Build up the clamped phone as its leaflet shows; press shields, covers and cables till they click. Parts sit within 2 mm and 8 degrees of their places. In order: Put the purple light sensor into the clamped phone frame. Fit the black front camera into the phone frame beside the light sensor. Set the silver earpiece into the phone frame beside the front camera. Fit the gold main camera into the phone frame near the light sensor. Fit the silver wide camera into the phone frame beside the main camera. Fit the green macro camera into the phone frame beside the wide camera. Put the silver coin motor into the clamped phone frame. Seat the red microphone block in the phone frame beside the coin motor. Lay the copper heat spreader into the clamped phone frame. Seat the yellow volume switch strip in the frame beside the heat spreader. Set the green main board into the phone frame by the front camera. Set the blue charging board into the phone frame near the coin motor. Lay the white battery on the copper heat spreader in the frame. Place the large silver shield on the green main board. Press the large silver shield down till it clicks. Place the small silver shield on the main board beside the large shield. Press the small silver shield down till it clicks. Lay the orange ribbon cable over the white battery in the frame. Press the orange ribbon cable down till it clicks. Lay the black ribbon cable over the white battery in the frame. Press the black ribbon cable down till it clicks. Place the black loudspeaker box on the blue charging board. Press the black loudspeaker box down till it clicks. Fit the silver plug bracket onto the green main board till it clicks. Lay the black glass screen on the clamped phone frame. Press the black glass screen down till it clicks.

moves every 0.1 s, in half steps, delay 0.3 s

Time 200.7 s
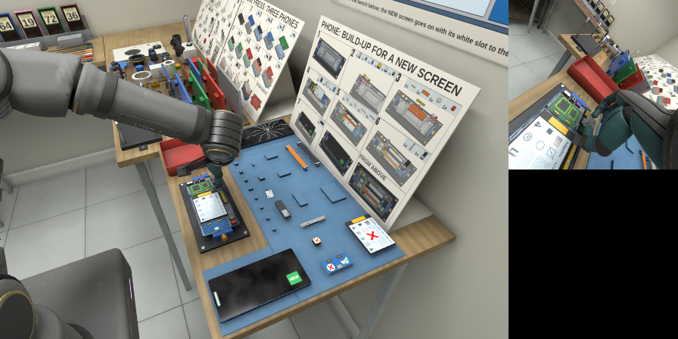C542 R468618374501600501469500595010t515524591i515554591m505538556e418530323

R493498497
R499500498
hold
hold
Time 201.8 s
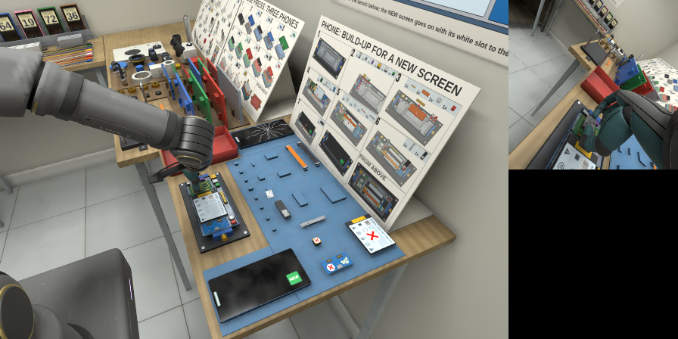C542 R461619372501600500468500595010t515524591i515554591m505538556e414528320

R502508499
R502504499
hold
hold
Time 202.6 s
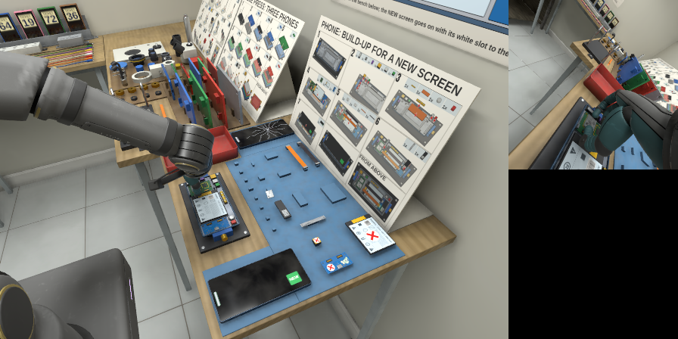C542 R461621372503600501468500595010t515524591i515554591m505538556e414529321

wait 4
Rt500502499i500498499
Rt500499500i500499500
Ri500501500
Rt500498500i500502500
Rt500497500i500503500
R502500499t500498500
Ri500503500
hold
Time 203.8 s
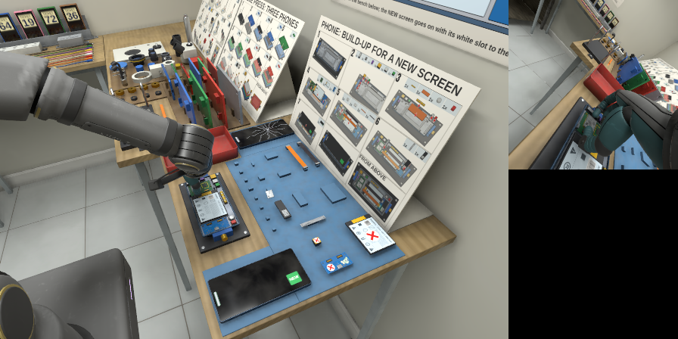C542 R461621372503600501468500595012t515522590i515555591m505538556e414529321

Ri499502500
R502496499i499501501
R504490500
R508480502499498503500
R512476504498498504500m500499502
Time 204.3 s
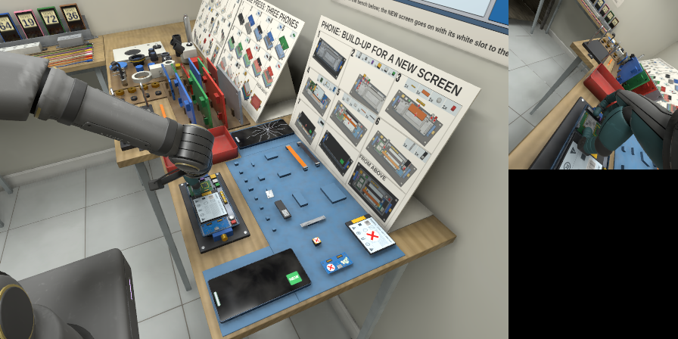C542 R461621372503600501468500595014t514521590i514558591m505538556e414529321

R512478504498500504500m500499504
R510486501m500500505
Rm500500504
Rm500500503
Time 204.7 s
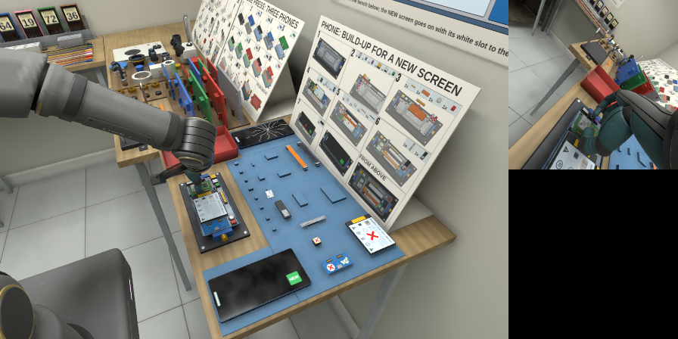C542 R463618373501600500467500594014t514521590i514558592m505537557e415528320

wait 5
Rt500505500i501495500
hold
Ri501495500
Ri500495500
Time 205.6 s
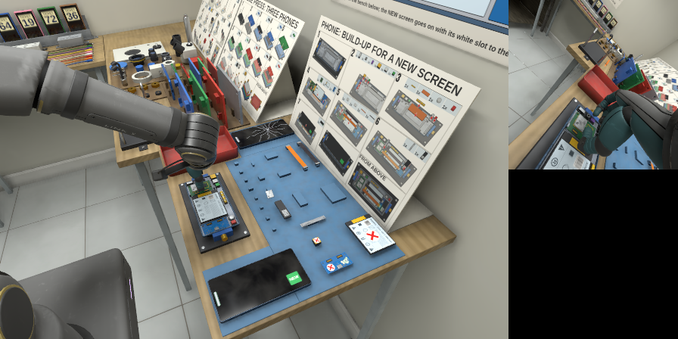C542 R463617373501600500468500595013t514521590i514558592m505537562e415528320

Ri500495500
Rt500501500i500495500
Rt500502500i501495500
Rt500503500i501495500
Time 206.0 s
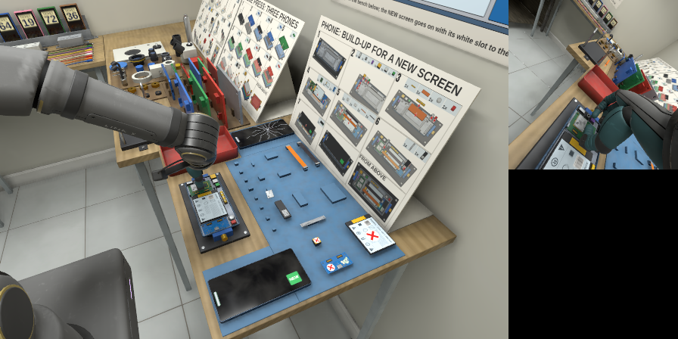C542 R463617373501600500468500595006t514526591i515551592m505537562e415528320

Rt500503500i501495500
Rt500504500i500495499
Rt500504500
Rt500504500
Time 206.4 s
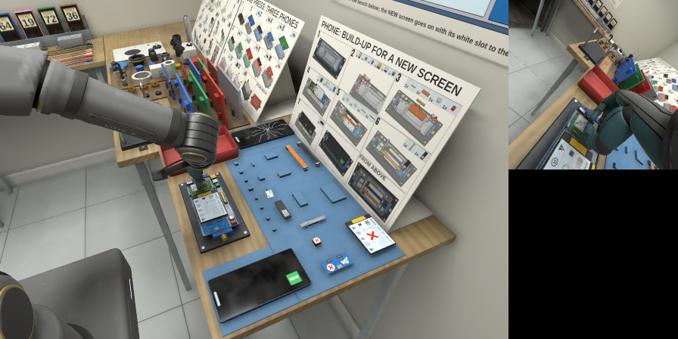C542 R463617373501600500468500595001t515528591i516546592m505537562e415528320

R500500500t500504500i500499500
R500502500t500505500
R499504498t500505500
R501506497t501502498i501497498m500500499
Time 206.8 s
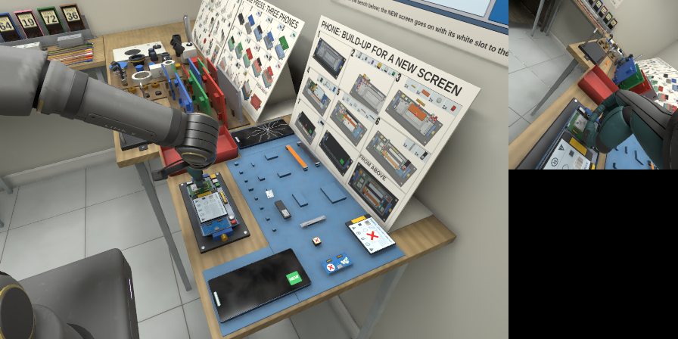C542 R463617373501600500468500595000t515532591i516543592m505537562e415528320

R500508496t501502498m500500498
R498508497m500500497
R498510497
R498508497m500500498
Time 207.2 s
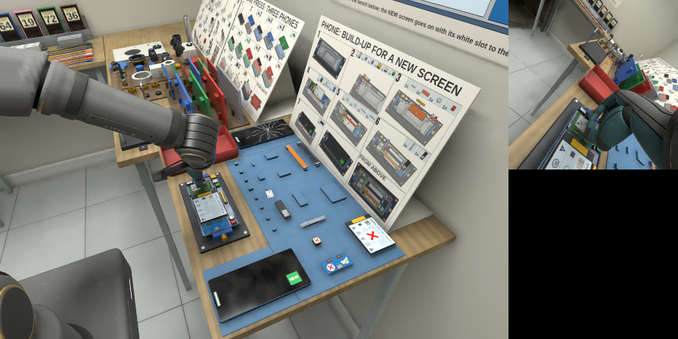C542 R463618373501600500468500595000t515534591i516543592m505537562e415528321

R499508498m500500498
R499506498
hold
Ri500498499
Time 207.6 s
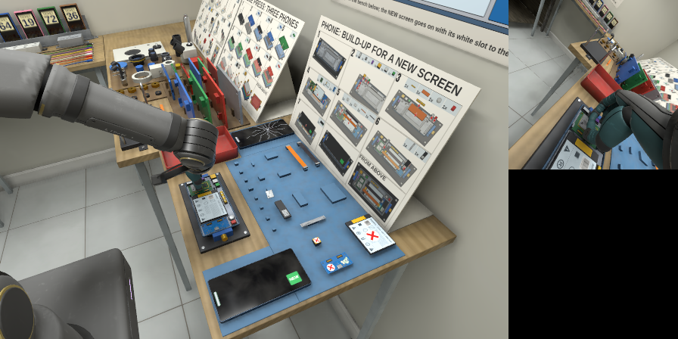C542 R462620372501600500468500595000t515534591i517542591m505537559e415529321

R501502497
R501506497
R501512497t500502499
R502518499
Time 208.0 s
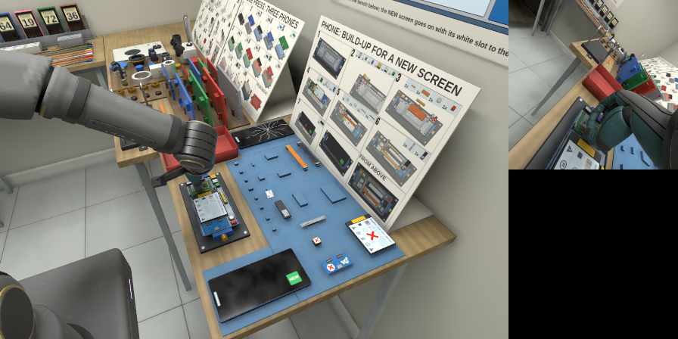C542 R462621372501600500468500595000t515534591i516543591m505537558e415529321

R502522499t501507496i501494496
R502524499t502513493i502489493m500500499e509508511
R501526497t503515492i503487492m500500498
Rt502515492m500500497
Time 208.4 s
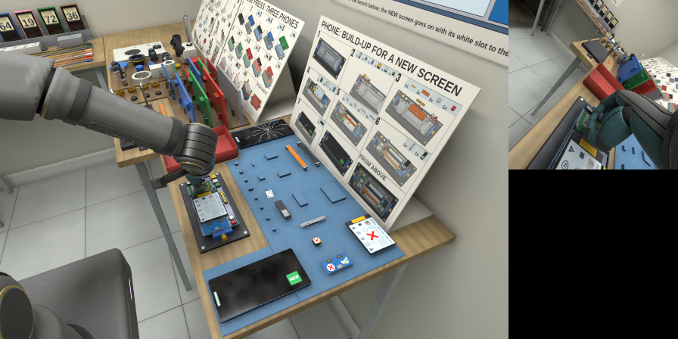C542 R462622372501600500468500595000t515533590i516542590m505537558e415530322

hold
Rm500500498
Rm500501498
hold
